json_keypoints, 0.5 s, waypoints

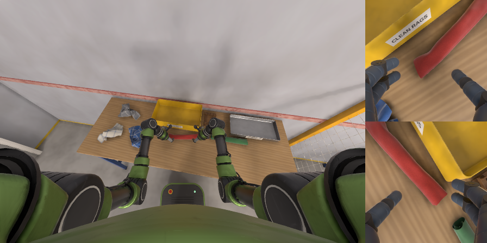R 509 -110 110, 40 25 -88, 79 -58 19, 75, tips 0 -46 145, 12 46 147, -12 46 147. L 509 104 115, 42 -24 -88, -75 -63 -19, 79, tips 0 48 145, 12 -49 147, -12 -47 147. Base. Head 0 58. Camera 102 0 956, 53 0 -85, 0 -100 0
{"right": {"points": [460.9, -140.1, 215.7, 471.5, -82.2, 100.8, 546.8, -137.7, 119.3], "thumb": [0.0, -46.3, 145.5], "index": [11.5, 46.1, 146.7], "middle": [-11.5, 46.3, 146.7]}, "left": {"points": [458.7, 132.2, 220.0, 471.5, 72.5, 105.5, 546.0, 135.0, 124.0], "thumb": [0.0, 48.2, 145.5], "index": [11.5, -48.6, 146.6], "middle": [-11.5, -47.2, 146.6]}, "base": [0.0, 0.0, 0.000], "head": [-0.001, 1.014]}

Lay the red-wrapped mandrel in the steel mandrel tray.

{"right": {"points": [481.0, -123.4, 192.7, 481.4, -74.4, 76.9, 551.3, -97.0, 91.8], "thumb": [0.0, -31.2, 143.5], "index": [11.5, 35.2, 145.8], "middle": [-11.5, 35.3, 145.8]}, "left": {"points": [479.6, 113.3, 195.6, 477.0, 62.6, 78.9, 555.3, 90.3, 95.9], "thumb": [0.0, 38.2, 145.5], "index": [11.5, -41.7, 146.6], "middle": [-11.5, -39.8, 146.7]}}
